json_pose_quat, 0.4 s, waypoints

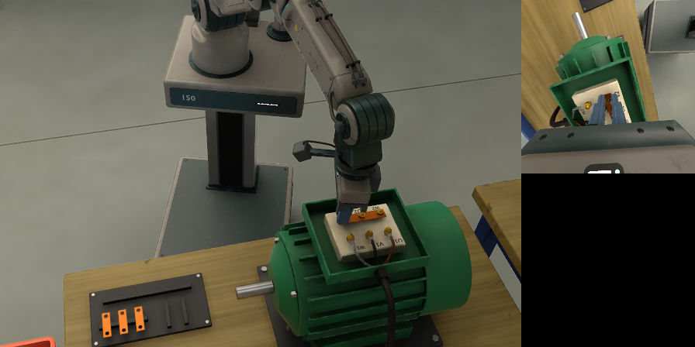R 639 299 292, 0 -2 -100, -100 -7 1, 10. Camera 1323 197 1128, -67 -4 -74, -9 100 3
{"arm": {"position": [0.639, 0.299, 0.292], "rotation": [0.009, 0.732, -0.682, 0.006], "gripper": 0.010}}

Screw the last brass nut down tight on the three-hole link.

{"arm": {"position": [0.640, 0.301, 0.293], "rotation": [0.004, 0.371, -0.929, 0.010], "gripper": 0.000}}
